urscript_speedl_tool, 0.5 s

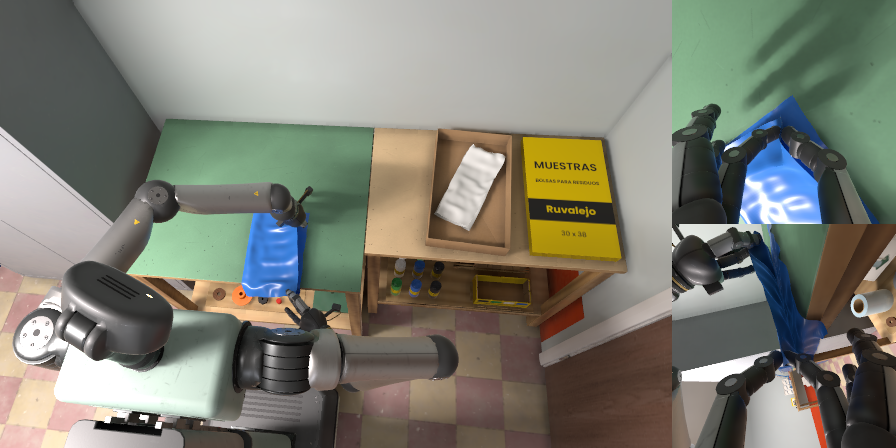R -221 1316 391, -63 12 76, -1 99 -17, 0, tips 0 -9 146, 23 77 145, 0 4 148, -23 78 145. L -209 1307 649, 3 94 33, 70 22 -68, 0, tips 0 6 146, 23 -78 145, 0 -10 148, -23 -78 145. Base. Camera 2150, -6 90 43, 100 6 0

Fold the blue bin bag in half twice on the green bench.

speedl(in_tool([0.031, 0.000, -0.028, -0.03, 0.00, 0.02]), a=5) # right
rq_move(255) # right
set_thumb([0.000, 0.000, 0.000]) # right
set_index([0.000, 0.000, 0.000]) # right
set_middle([0.000, 0.000, 0.000]) # right
set_ring([0.000, 0.000, 0.000]) # right
speedl(in_tool([0.028, 0.023, 0.003, 0.00, 0.00, 0.00]), a=5) # left
rq_move(255) # left
set_thumb([0.000, 0.000, 0.000]) # left
set_index([0.000, 0.000, 0.000]) # left
set_middle([0.000, 0.000, 0.000]) # left
set_ring([0.000, 0.000, 0.000]) # left
set_base([0.000, 0.000, 0.000])
